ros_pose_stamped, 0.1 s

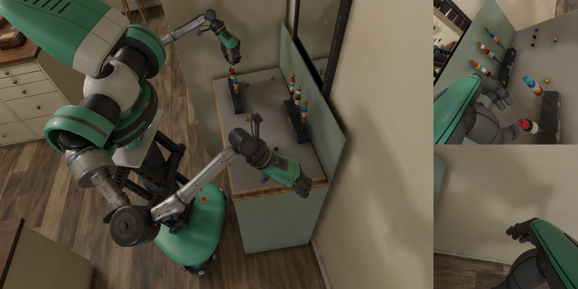R 578 -173 1158, 0 0 -100, 100 0 0, 96, tips 15 -12 123, 21 106 124, 4 106 125, -13 107 122, -28 104 102. L 271 517 1058, 4 -1 -100, -85 52 -4, 31, tips 15 -23 124, 24 -70 125, 6 -70 125, -10 -42 58, -22 -41 53. Base. Camera 580 -575 1865, -25 57 -78, 96 23 -14
right_pose: {position: {x: 0.5780, y: -0.1729, z: 1.1582}, orientation: {x: -0.707, y: -0.707, z: 0.000, w: 0.000}}
right_gripper: {position: 0.0960}
right_thumb: {thumb_x: 0.0149, thumb_y: -0.0120, thumb_z: 0.1231}
right_index: {index_x: 0.0211, index_y: 0.1056, index_z: 0.1242}
right_middle: {middle_x: 0.0039, middle_y: 0.1063, middle_z: 0.1253}
right_ring: {ring_x: -0.0125, ring_y: 0.1067, ring_z: 0.1216}
right_little: {little_x: -0.0282, little_y: 0.1044, little_z: 0.1022}
left_pose: {position: {x: 0.2709, y: 0.5173, z: 1.0583}, orientation: {x: -0.488, y: 0.872, z: -0.015, w: 0.013}}
left_gripper: {position: 0.0314}
left_thumb: {thumb_x: 0.0154, thumb_y: -0.0234, thumb_z: 0.1241}
left_index: {index_x: 0.0239, index_y: -0.0696, index_z: 0.1251}
left_middle: {middle_x: 0.0057, middle_y: -0.0699, middle_z: 0.1252}
left_ring: {ring_x: -0.0100, ring_y: -0.0419, ring_z: 0.0584}
left_little: {little_x: -0.0221, little_y: -0.0406, little_z: 0.0531}
base: {forward: 0.0000, left: 0.0000, turn_left: 0.000}

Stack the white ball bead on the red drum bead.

right_pose: {position: {x: 0.5781, y: -0.1730, z: 1.1583}, orientation: {x: -0.707, y: -0.707, z: 0.000, w: 0.000}}
left_pose: {position: {x: 0.2757, y: 0.4825, z: 1.0700}, orientation: {x: -0.454, y: 0.891, z: -0.014, w: 0.012}}
left_gripper: {position: 0.0409}
left_thumb: {thumb_x: 0.0155, thumb_y: -0.0192, thumb_z: 0.1241}
left_index: {index_x: 0.0239, index_y: -0.0743, index_z: 0.1251}
left_middle: {middle_x: 0.0057, middle_y: -0.0743, middle_z: 0.1249}
left_ring: {ring_x: -0.0100, ring_y: -0.0409, ring_z: 0.0625}
left_little: {little_x: -0.0215, little_y: -0.0395, little_z: 0.0568}
